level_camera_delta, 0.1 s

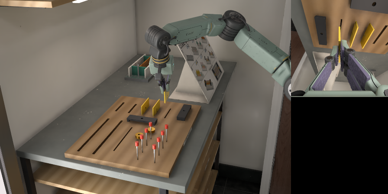R 62 539 1251, 12 92 37, -97 4 23, 3. Base. Camera 690, -1 42 91, 100 3 0

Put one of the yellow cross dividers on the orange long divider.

R493484474489468496497 B500500500
